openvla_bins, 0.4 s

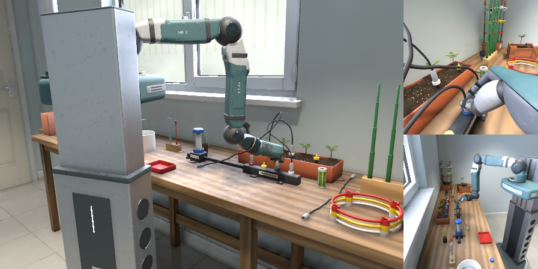R 301 103 1223, 40 55 74, 87 3 -49, 0, tips 19 36 124, 16 54 125, 7 44 63. Base. Camera 459, -2 -98 -22

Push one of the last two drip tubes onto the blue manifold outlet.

128 125 128 128 128 128 1 128 128 128 128 128 128 128 128 128 128 128 128
